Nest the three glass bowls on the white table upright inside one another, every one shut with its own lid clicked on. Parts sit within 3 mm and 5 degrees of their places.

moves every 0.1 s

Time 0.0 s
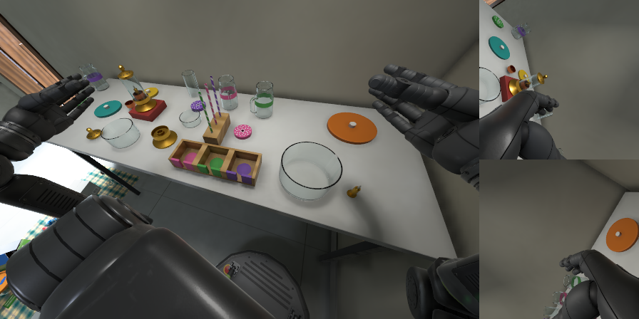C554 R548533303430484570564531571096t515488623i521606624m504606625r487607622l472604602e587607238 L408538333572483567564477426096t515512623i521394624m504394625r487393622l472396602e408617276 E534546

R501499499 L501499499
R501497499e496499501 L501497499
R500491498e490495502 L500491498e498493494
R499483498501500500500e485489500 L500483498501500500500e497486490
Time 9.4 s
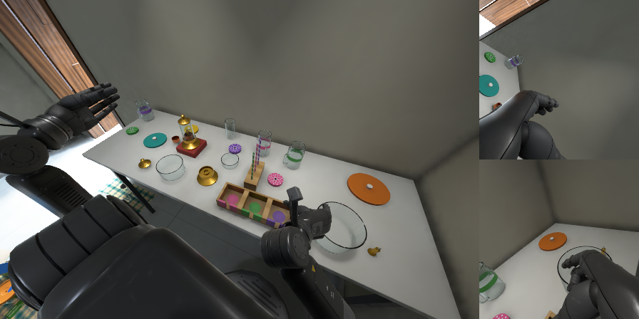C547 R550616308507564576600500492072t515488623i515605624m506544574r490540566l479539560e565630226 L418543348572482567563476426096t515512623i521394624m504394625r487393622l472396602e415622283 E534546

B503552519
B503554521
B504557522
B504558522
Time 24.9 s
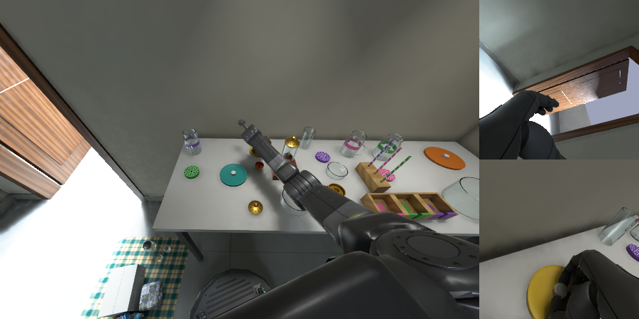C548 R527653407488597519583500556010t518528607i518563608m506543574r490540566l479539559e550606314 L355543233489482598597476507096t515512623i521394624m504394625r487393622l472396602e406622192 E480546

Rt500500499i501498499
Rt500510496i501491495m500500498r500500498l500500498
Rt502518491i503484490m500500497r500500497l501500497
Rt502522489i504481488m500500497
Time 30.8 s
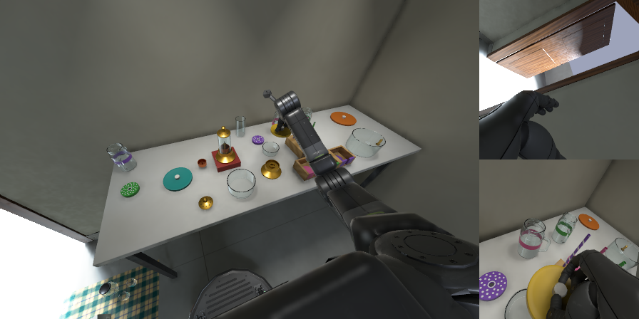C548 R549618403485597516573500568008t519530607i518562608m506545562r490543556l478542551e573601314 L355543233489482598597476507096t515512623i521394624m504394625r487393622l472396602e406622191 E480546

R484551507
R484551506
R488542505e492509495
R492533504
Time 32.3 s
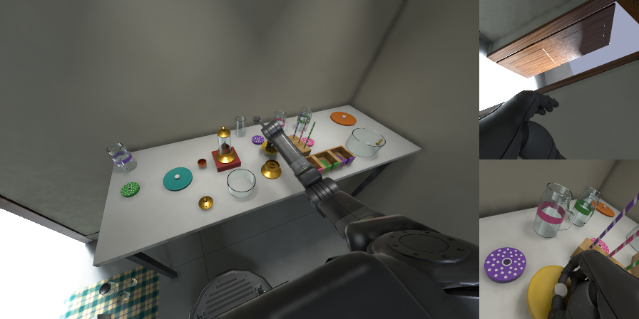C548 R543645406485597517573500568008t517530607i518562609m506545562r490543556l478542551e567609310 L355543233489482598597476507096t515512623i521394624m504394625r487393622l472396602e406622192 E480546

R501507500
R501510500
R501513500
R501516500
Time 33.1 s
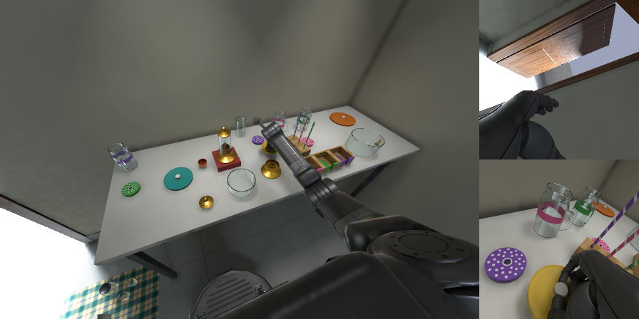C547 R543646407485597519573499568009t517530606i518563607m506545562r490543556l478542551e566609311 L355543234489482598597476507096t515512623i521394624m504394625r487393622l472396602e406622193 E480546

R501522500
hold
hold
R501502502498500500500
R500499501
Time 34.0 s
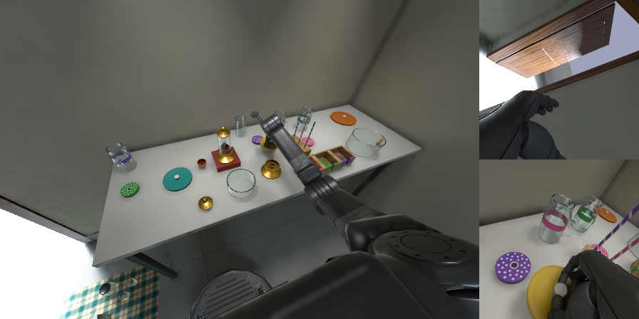C548 R538636405484598515569500573008t517530607i518562609m506545562r490543556l478542551e566607311 L355542233489482598597477507096t515512623i521394624m504394625r487393622l472396602e406621191 E480546

R464457491500485500500
R459467483499484500500e495495505
R458481472499483500500
R462492464499484500500
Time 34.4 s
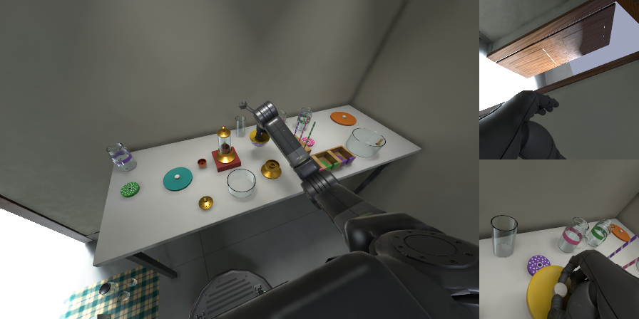C548 R523622399481598511552500586008t517530607i518562609m506545562r490543556l478542551e564605314 L355543233489482598597476507096t515512623i521394624m504394625r487393622l472396602e406622191 E480546

R469500454499483500500
R479502450499484500500
R487503445499485500500
R492504445499486500500e522515477
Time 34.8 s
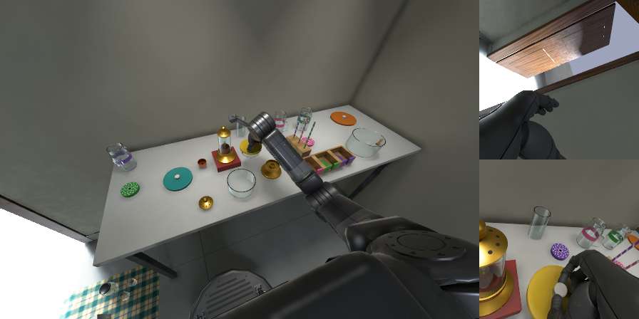C548 R513622382480598507534500594008t517531607i518562609m506545562r490543556l478542551e568612306 L355543233489482598597476507096t515512623i521394624m504394625r487393622l472396602e406622191 E480546

R495504450499488500500e522511479
R498504456499490500500
R499503466499492500500
R500502476499494500500
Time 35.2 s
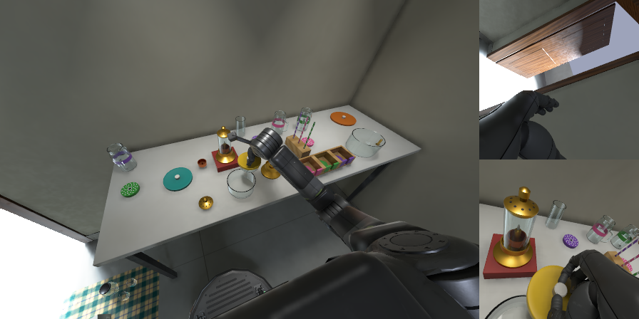C548 R511624360480598503517501599008t517531607i518562609m506545562r490543556l478542551e575617299 L355543233489482598597476507096t515512623i521394624m504394625r487393622l472396602e406622192 E480546

R500500488
hold
hold
hold
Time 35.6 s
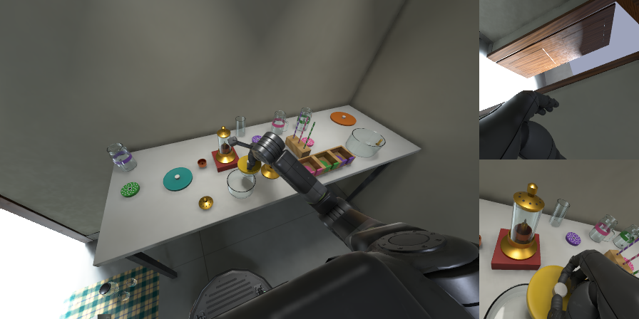C548 R511624357479598502515501599008t517531607i518562609m506545562r490543556l478542551e576617297 L355543233489482598597476507096t515512623i521394624m504394625r487393622l472396602e406622192 E480546

hold
hold
R500500502
hold
hold
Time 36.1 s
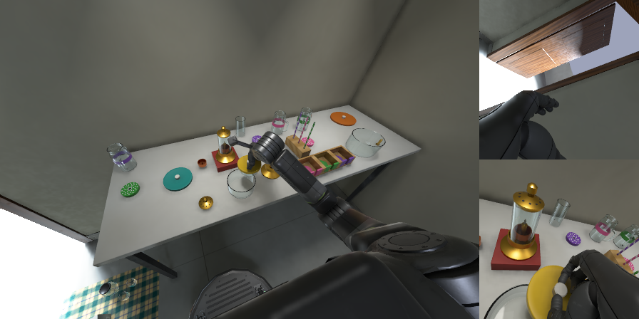C548 R511624357479598502515501599008t517531607i518562609m506545562r490543556l478542551e576617297 L355543233489482598597476507096t515512623i521394624m504394625r487393622l472396602e406622192 E480546

hold
R495500493501500501500
R489502485501500502500
R484506480502500502500
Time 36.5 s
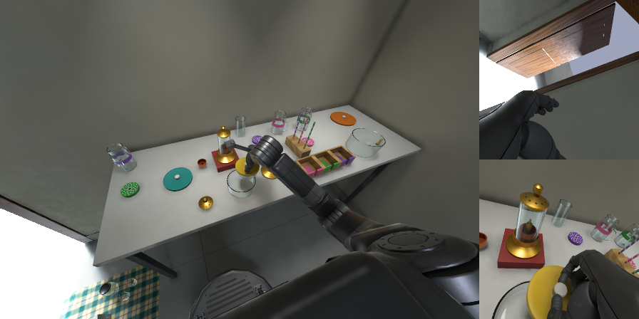C548 R509625354478598503515501599008t517531607i518562609m506545562r490543556l478542551e575618296 L355543233489482598597476507096t515512623i521394624m504394625r487393622l472396602e406622192 E480546

R483509480502500502500
R486517484
R491523489
R497529495
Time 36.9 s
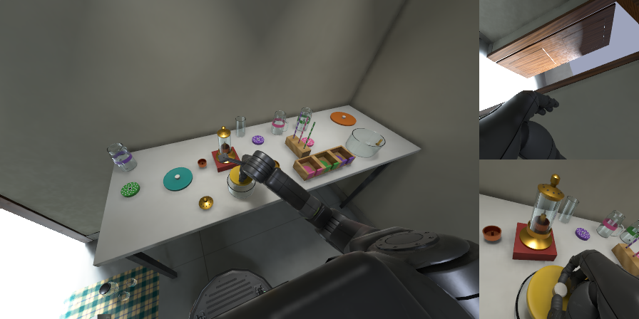C548 R503633347477597505515499599008t517531607i518562609m506545562r490543556l478542551e574622291 L355543233489482598597476507096t515512623i521394624m504394625r487393622l472396602e406622192 E480546

R500529499500500501500
R501526501
R501521501
R500512501
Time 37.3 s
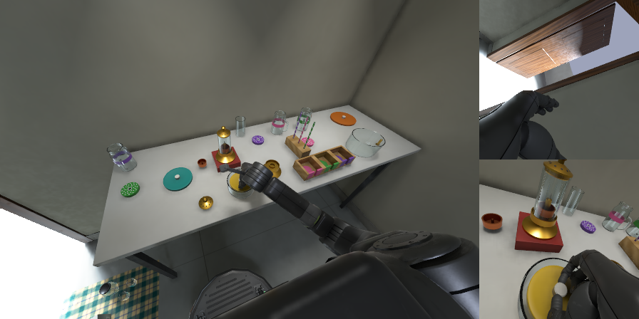C548 R503643347476597505515499599008t517531607i518562609m506545562r490543556l478542551e576625285 L355543233489482598597476507096t515512623i521394624m504394625r487393622l472396602e406622192 E480546

hold
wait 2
R501500501
R501502501e503498502
R501504501
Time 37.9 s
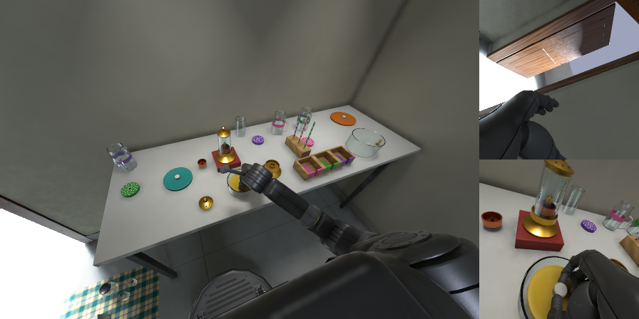C548 R503643347476597505515499599008t517531607i518562609m506545562r490543556l478542551e576625285 L355543233489482598597476507096t515512623i521394624m504394625r487393622l472396602e406622192 E480546

R501505501
R501505501
R501499501
hold
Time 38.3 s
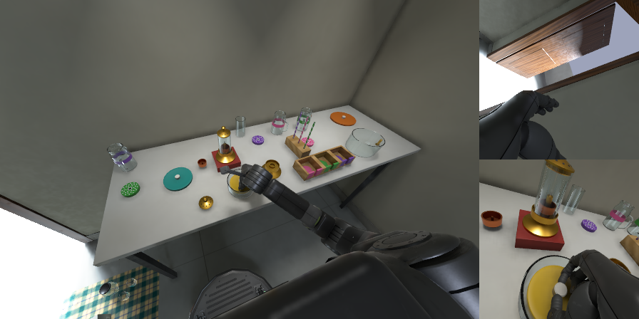C548 R503644347476597505515499599008t517531607i518562609m506545562r490543556l478542551e577624285 L355543233489482598597476507096t515512623i521394624m504394625r487393622l472396602e406622192 E480546

hold
hold
hold
hold
R501498500
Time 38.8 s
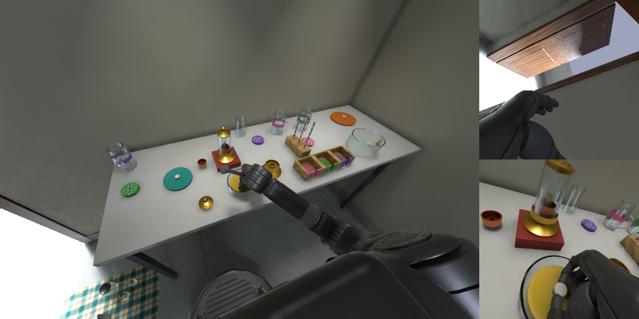C548 R503644347476597505515499599008t517531607i518562609m506545562r490543556l478542551e577624285 L355543233489482598597476507096t515512623i521394624m504394625r487393622l472396602e406622192 E480546

R501496499
hold
hold
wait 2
R501501501
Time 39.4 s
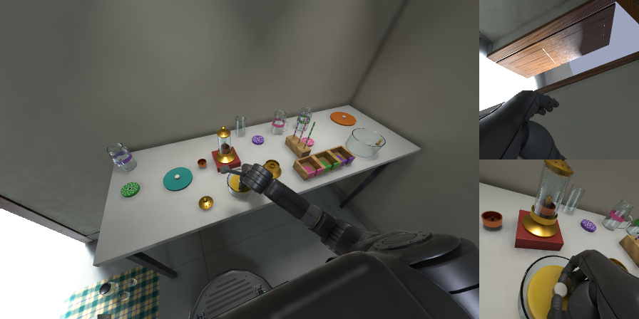C548 R503643347476597505515499599008t517531607i518562609m506545562r490543556l478542551e577624285 L355543233489482598597476507096t515512623i521394624m504394625r487393622l472396602e406622192 E480546

R501503501
R501505501
R500505501
R501500501
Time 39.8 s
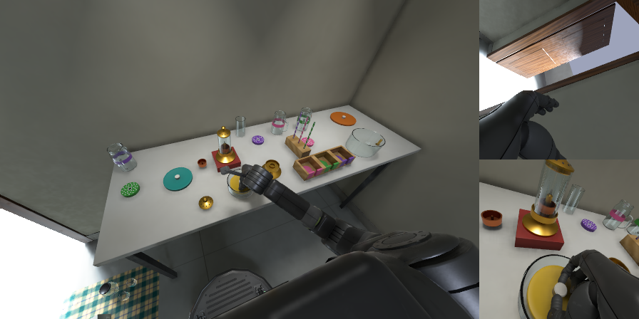C548 R503644347476597505515498599008t517531607i518562609m506545562r490543556l478542551e577625284 L355543233489482598597476507096t515512623i521394624m504394625r487393622l472396602e406622192 E480546

hold
hold
R500500501
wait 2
Rt501520488i504479486
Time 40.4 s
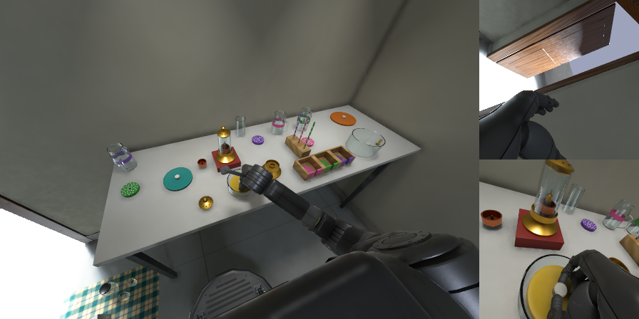C548 R503644347476597505515499599008t517530607i518562609m506545562r490543556l478542551e577624284 L355543233489482598597476507096t515512623i521394624m504394625r487393622l472396602e406622192 E480546

R500500501500500500500t501510495i502489494
Rt500499500i500499500
Ri500501500
Rt500498500i500502500
Rt500497500i500503500
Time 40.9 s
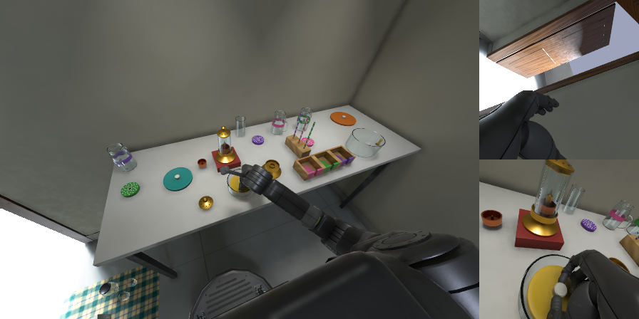C548 R503644347476597505515498599010t517529607i518564609m506545562r490543556l478542551e577625284 L355543233489482598597476507096t515512623i521394624m504394625r487393622l472396602e406622192 E480546

Rt500496501i500503500
Rt500497500
Rt500500499i499502499m500499505r500498504l500498504
Rt500502499i499501499
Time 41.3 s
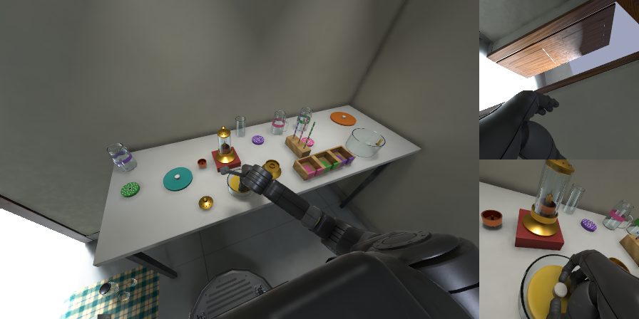C548 R503644347476597505515499599015t517526607i518567609m506545563r490543556l478541551e577625284 L355543233489482598597476507096t515512623i521394624m504394625r487393622l472396602e406622192 E480546

Ri499500499m500498507r500499503l500499502
Rm500500506r500499505l501498503
Rm500500506l501498503
Ri500499500r500499505l501498503
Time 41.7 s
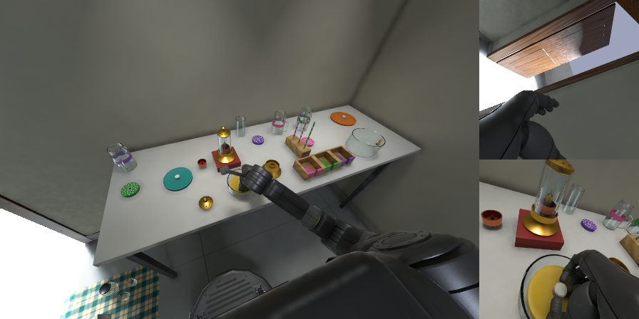C548 R503644347476597505515499599013t517528607i517567608m506544571r490541561l478539555e577625284 L355543233489482598597476507096t515512623i521394624m504394625r487393622l472396602e406622192 E480546

R501496501r500499503l501500502
R500486501500499500500m500500501r500500502
R495475503500499501500l500500501
R480470505500498502500r500500501l500500501
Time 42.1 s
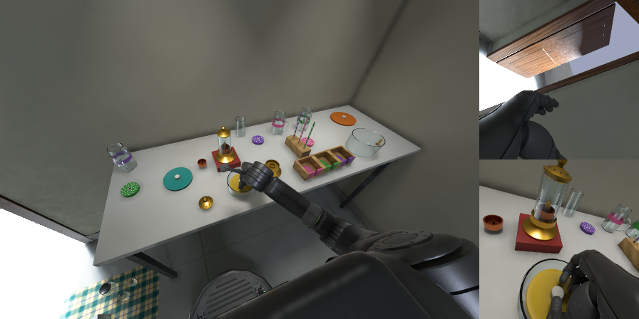C548 R502639347476597505514498599012t517528607i517566608m506544574r490540565l479538558e575624287 L355543233489482598597476507096t515512623i521394624m504394625r487393622l472396602e406622192 E480546

R464471507500498502500t500496500i500504500
R451480509500498502500t499495500i499505499l500501501
R445490510500498502500
R443497510500497502500i500502500e454493517
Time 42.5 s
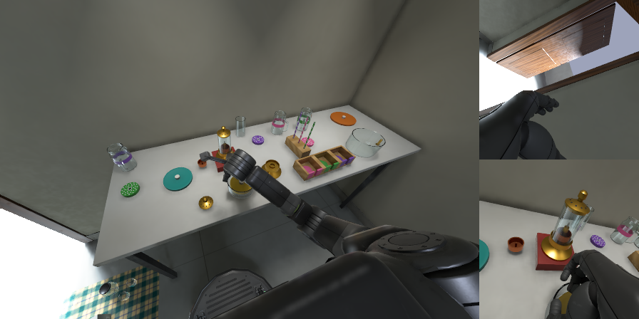C548 R484631350473596504511499599018t517524607i517571607m506544574r490540566l478539559e558623295 L355543233489482598597476507096t515512623i521394624m504394625r487393622l472396602e406622192 E480546

R443498510500497503500t500499500e461486522
R444499511500498503500e468478528
R444500511500498503500e466478525
R444501511500497503500e461481515
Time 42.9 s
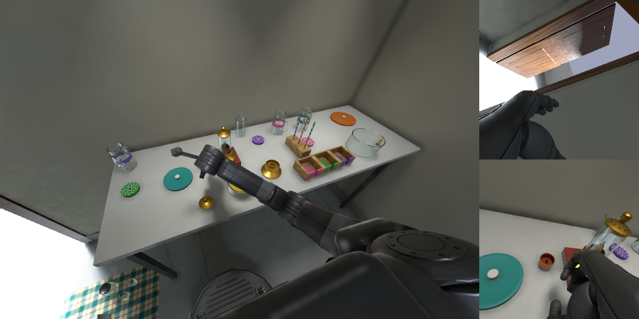C548 R461630354470595503508499600020t517523607i517571608m506544574r490540566l478539559e543616304 L355543233489482598597476507096t515512623i521394624m504394625r487393622l472396602e406622192 E480546

R444504509500497503500e457486505
R444508509500498503500e456486500
R447517508500498503500e462483503
R457528508500498503500e474480508
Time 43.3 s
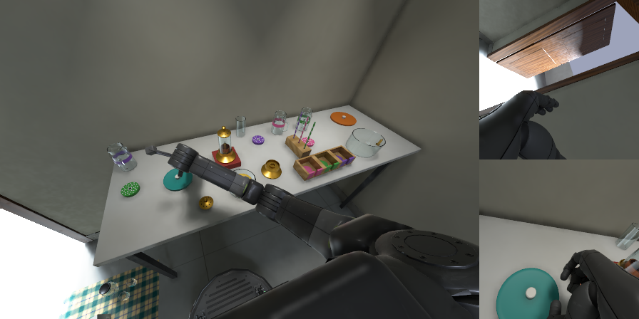C548 R438634357467594502504500600020t517523607i517571608m506544574r490540566l478539559e527609306 L355543233489482598597476507096t515512623i521394624m504394625r487393622l472396602e406622192 E480546

R468536507500498503500e483481509
R484535505e492488507
R494527502e497494504
R501515501e500498502
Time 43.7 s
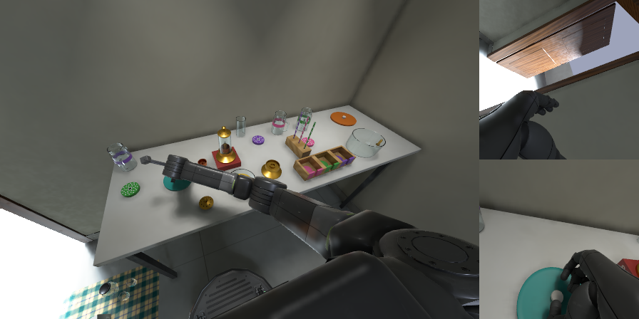C548 R429647358465594501502500600020t517523607i517571608m506544574r490540566l478539559e522604309 L355543233489482598597476507096t515512623i521394624m504394625r487393622l472396602e407622192 E480546

hold
hold
hold
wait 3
R501499499
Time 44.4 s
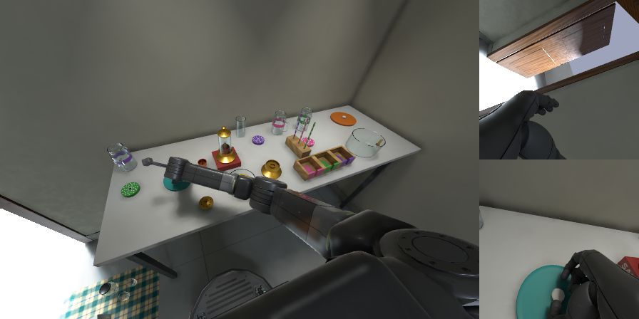C548 R429648359464593501502500600020t517523607i517571608m506544574r490540566l478539559e522604309 L355543233489482598597476507096t515512623i521394624m504394625r487393622l472396602e407622192 E480546

hold
hold
hold
R501505501
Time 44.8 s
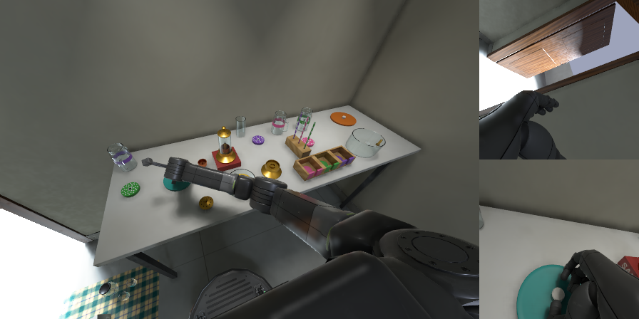C548 R429648358464593501502500600020t517523607i517571608m506544574r490540566l478539559e522604309 L355543233489482598597476507096t515512623i521394624m504394625r487393622l472396602e407622192 E480546

R501510501e499498501
R501512500e499497503
R502509501e499497503
R501506500e499499501
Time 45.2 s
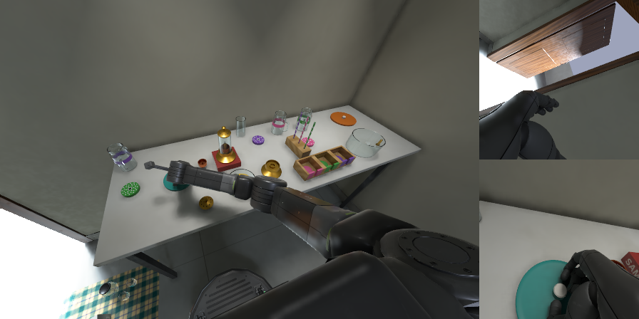C548 R430652358464593501502500600020t517523607i517571608m506544574r490540566l478539559e523603309 L355543233489482598597476507096t515512623i521394624m504394625r487393622l472396602e407622192 E480546

hold
hold
Rt500503500i500497500
Rt501505500i501495500
Ri501495500e499496503
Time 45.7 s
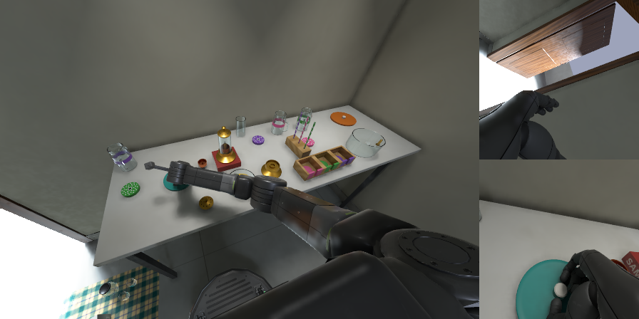C548 R429653358464593501502500600016t517525607i517569608m506544574r490540566l478539559e522603310 L355543233489482598597476507096t515512623i521394624m504394625r487393622l472396602e407622192 E480546

Ri500495500
Ri500495500
Rt500501500i500495500
Rt500502500i501495500
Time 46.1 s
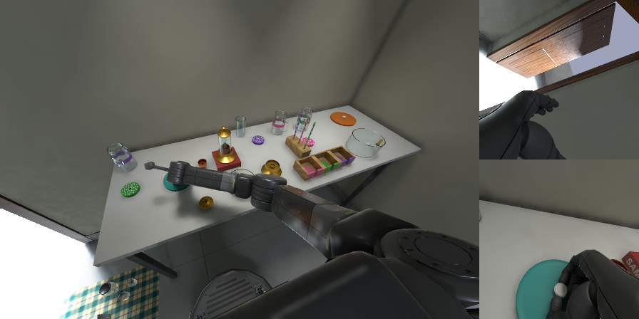C548 R429653358464593501502500600010t518528607i518563608m506544574r490540566l478539559e523602310 L355543233489482598597476507096t515512623i521394624m504394625r487393622l472396602e407622192 E480546

Rt500500499i500499500
Rt500508497i501492496m500500499r500500499l501500499
Rt501516492i503485490m500500497r500500497l501500497
Rt502522489i504480486
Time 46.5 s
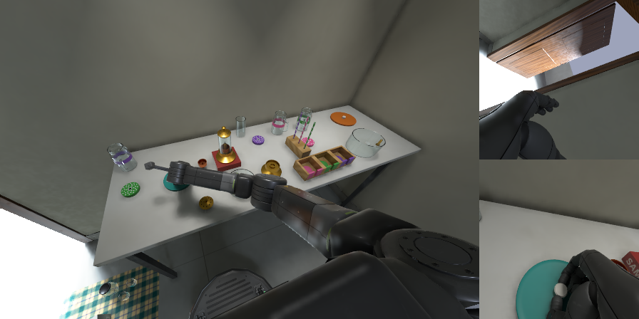C548 R429653358464593501502500600008t518529606i518562608m506544572r490540564l479539557e523602310 L355543233489482598597476507096t515512623i521394624m504394625r487393622l472396602e407622192 E480546

Rm500500497r500500497
Ri504479487m500500497r500500497l501501498
Rt501517492i502482490m500500497l501501498
Rt501512495i501486493m500500497r500500497l500500498
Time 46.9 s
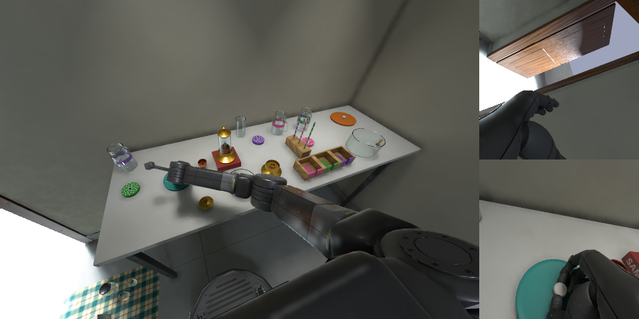C548 R429653358464593501502500600008t518530607i520562609m506544568r490540561l479540555e523602310 L355543233489482598597476507096t515512623i521394624m504394625r487393622l472396602e407622192 E480546

Rt501510495i501488493m500500497r500500497l500500498
R502493500m500500497l500500498
R503483499t502513494i503486492m500500497r500501497l500501498
R507469493500501500500t501510495i502488493m500500497l500501498
